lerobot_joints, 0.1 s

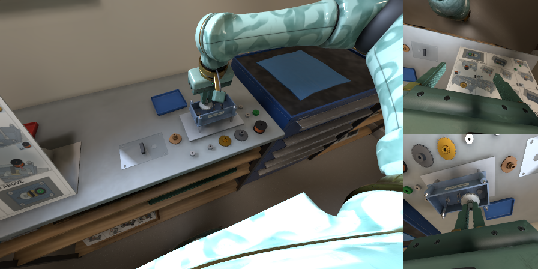R joints 112 43 -101 114 109 -94 100, 513 -174 942, 26 0 -97, -1 100 0, 11. L joints 147 69 -108 115 164 -132 95, 402 337 1105, 0 -1 -100, 1 100 -1, 110. Torso joints 255. Base. Head -21 55. Camera 168 -26 1278, 53 -20 -82, -36 -93 0
{"right_j1.pos": 112.0, "right_j2.pos": 42.9, "right_j3.pos": -101.3, "right_j4.pos": 114.2, "right_j5.pos": 109.5, "right_j6.pos": -93.8, "right_j7.pos": 99.9, "right_grip.pos": 10, "left_j1.pos": 146.6, "left_j2.pos": 68.5, "left_j3.pos": -108.2, "left_j4.pos": 114.9, "left_j5.pos": 163.9, "left_j6.pos": -132.3, "left_j7.pos": 95.2, "left_grip.pos": 100, "t1.pos": 255.2, "forward.pos": 0.0, "left.pos": 0.0, "turn_left.pos": 0.0, "pan.pos": -21.0, "tilt.pos": 55.2}

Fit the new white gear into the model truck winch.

{"right_j1.pos": 111.8, "right_j2.pos": 43.2, "right_j3.pos": -101.2, "right_j4.pos": 114.3, "right_j5.pos": 109.5, "right_j6.pos": -93.5, "right_j7.pos": 99.8, "right_grip.pos": 6, "left_j1.pos": 146.7, "left_j2.pos": 68.5, "left_j3.pos": -108.3, "left_j4.pos": 114.9, "left_j5.pos": 163.9, "left_j6.pos": -132.4, "left_j7.pos": 95.3, "left_grip.pos": 100, "t1.pos": 255.3, "forward.pos": 0.2, "left.pos": 0.1, "turn_left.pos": 0.0, "pan.pos": -21.0, "tilt.pos": 55.2}
